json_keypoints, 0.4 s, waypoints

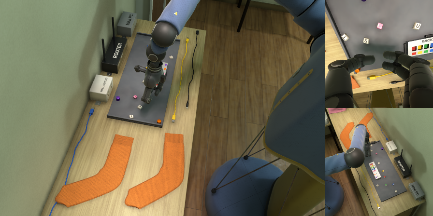R 669 126 66, 1 0 -100, 2 -100 0, 17, tips 0 -21 158, 15 19 160, -15 19 160. Camera 314 925 1098, 22 -58 -79, -89 -44 8
{"arm": {"points": [667.3, 125.9, 185.5, 668.4, 144.4, 65.5, 669.3, 107.2, 65.5], "thumb": [0.0, -20.6, 158.4], "index": [15.2, 19.1, 159.7], "middle": [-15.2, 19.1, 159.7]}}

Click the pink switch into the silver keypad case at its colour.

{"arm": {"points": [741.0, 131.2, 185.0, 746.3, 148.8, 65.0, 737.8, 113.1, 65.0], "thumb": [0.0, -20.7, 157.8], "index": [15.2, 19.2, 159.6], "middle": [-15.2, 19.2, 159.6]}}
